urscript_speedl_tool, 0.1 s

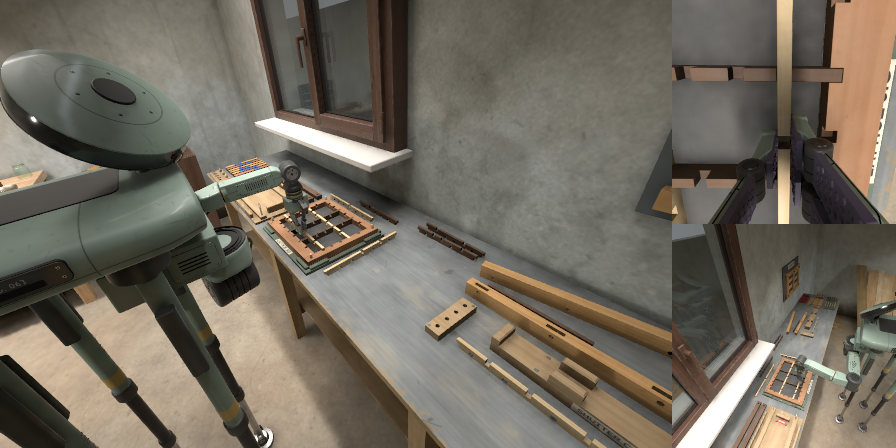R -215 628 1026, 0 100 0, -84 0 -55, 9. Base. Camera 672, -6 52 85, 99 12 0

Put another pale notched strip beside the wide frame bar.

speedl(in_tool([0.000, -0.001, 0.020, 0.00, 0.00, 0.00]), a=5)
rq_move(255)
set_base([0.000, 0.000, 0.00])
